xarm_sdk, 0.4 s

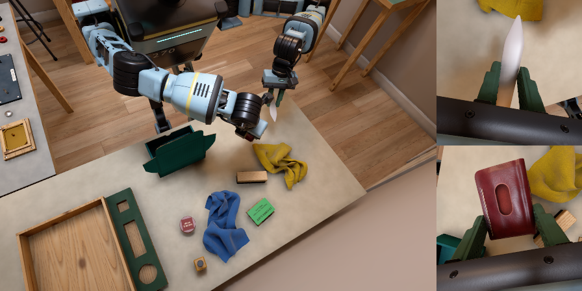R 570 60 1031, -16 30 -94, 86 50 1, 62. L 493 225 996, 30 -16 -94, -47 -88 0, 24. Base. Camera 881 -269 1738, -38 27 -89, 46 88 7
right.set_servo_cartesian([570.5, 60.5, 1031.2, 179.2, -20.2, 120.4])
right.set_gripper_position(477)
left.set_servo_cartesian([493.2, 225.2, 995.9, -179.9, -19.6, -28.0])
left.set_gripper_position(182)
base.move(0.0, 0.0, 0.0)

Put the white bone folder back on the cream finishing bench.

right.set_servo_cartesian([570.4, 60.3, 1031.0, 179.2, -20.2, 120.4])
right.set_gripper_position(403)
left.set_servo_cartesian([515.8, 253.0, 960.2, -179.7, -20.2, -1.5])
left.set_gripper_position(2)
